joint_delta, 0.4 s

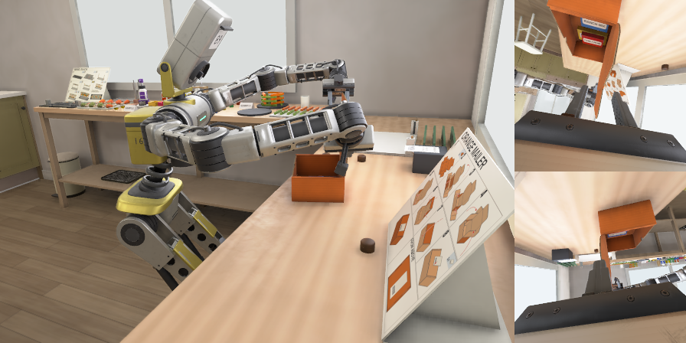R joints 94 51 -83 62 -41 82 -76, 556 -237 187, 10 81 -57, -100 7 -7, 0. L joints 111 34 -108 53 -15 81 -78, 562 132 248, -5 -86 -51, 100 -5 0, 44. Torso joints 284. Base. Camera 443 -1181 466, -12 94 -33, 99 12 -4

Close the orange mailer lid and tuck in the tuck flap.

R484492507478522443568500 L488475505451505512503500
